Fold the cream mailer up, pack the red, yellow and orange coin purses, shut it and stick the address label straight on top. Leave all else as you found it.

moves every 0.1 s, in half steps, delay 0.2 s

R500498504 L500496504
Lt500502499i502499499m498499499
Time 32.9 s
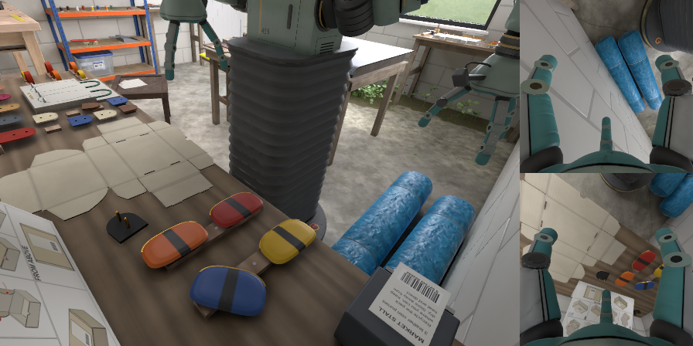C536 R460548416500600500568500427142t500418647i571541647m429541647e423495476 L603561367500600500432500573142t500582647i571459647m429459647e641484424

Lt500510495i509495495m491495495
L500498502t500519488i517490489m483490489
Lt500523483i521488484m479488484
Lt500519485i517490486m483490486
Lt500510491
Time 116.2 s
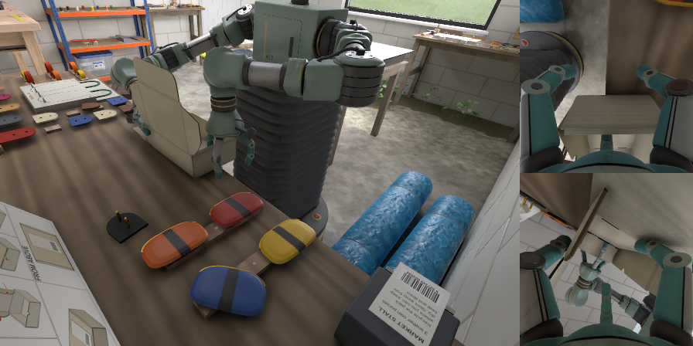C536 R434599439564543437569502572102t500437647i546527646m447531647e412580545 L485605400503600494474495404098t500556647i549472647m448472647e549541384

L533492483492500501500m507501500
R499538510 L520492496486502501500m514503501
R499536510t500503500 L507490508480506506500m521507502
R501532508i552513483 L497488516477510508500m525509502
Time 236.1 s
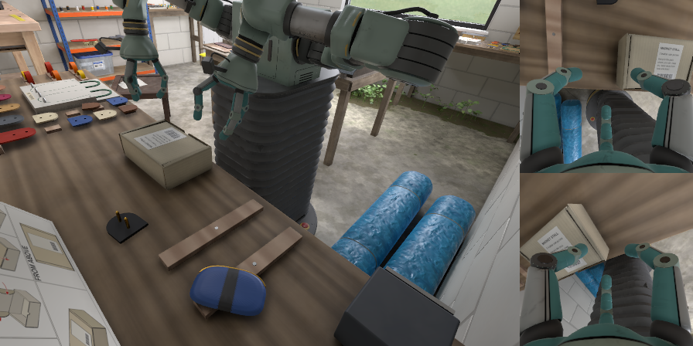C536 R418575447500598481525518595071t500456647i538522647m462522647e393505524 L479571389464592483408467520079t500548646i541476647m459476646e563524368

hold
R502498500500500500500
hold
hold
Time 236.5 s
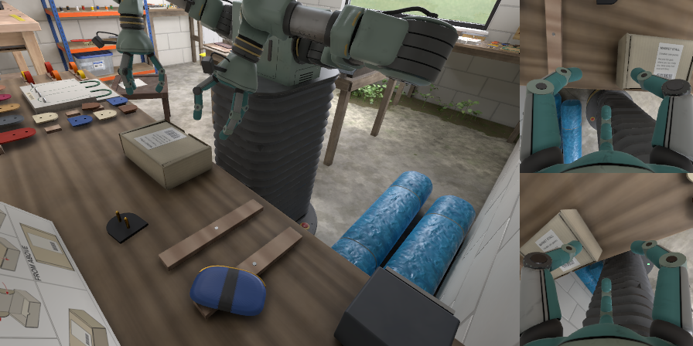C536 R417575449500598481525518595080t500452647i542524647m459524647e393505525 L479571389464592483408467520079t500548646i541476647m459476646e563524368

hold
L502496504
hold
hold
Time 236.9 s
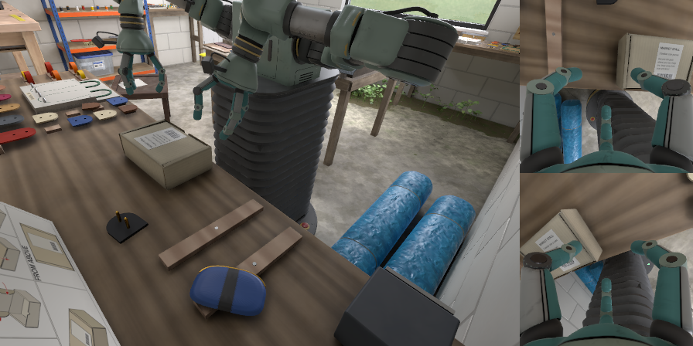C536 R417575449501598481525518595080t500452647i542524647m459524647e393505526 L479571389464592483408467520079t500548646i541476647m459476646e563524368

hold
hold
hold
hold
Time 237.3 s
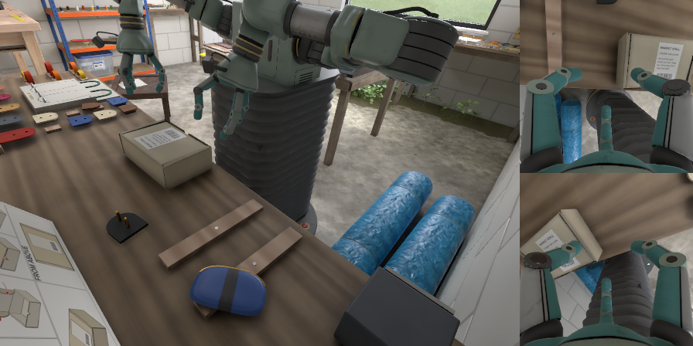C536 R417575449501598481525518595080t500452647i542524647m459524647e393505526 L479571390464592483408467520079t500548646i541476647m459476646e563524368

hold
hold
hold
hold
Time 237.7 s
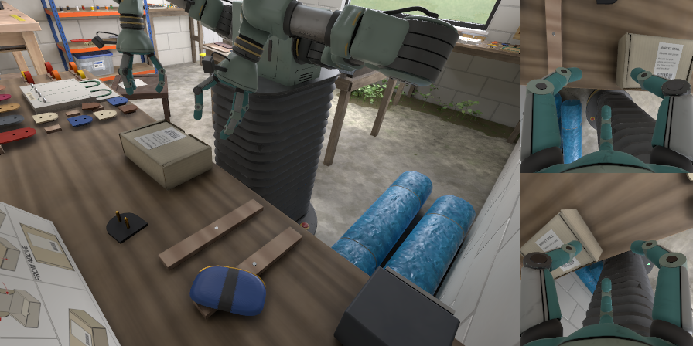C536 R417575449501598481525518595080t500452647i542524647m459524647e393505526 L479571390464592483408467520079t500548646i541476647m459476646e563524368

done
